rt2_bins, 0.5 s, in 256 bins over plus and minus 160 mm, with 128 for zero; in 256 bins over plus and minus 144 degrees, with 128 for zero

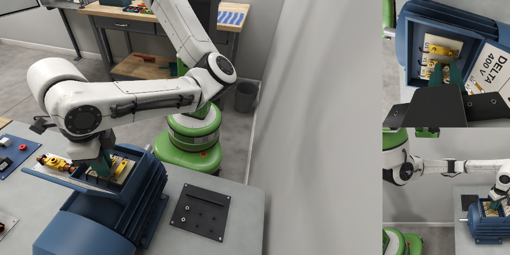R 764 108 260, 0 0 -100, 87 50 0, 16. Base. Camera 928 402 664, -64 -27 -71, -39 92 0

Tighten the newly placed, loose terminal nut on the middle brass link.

0 128 128 128 128 128 128 254 128 128 128
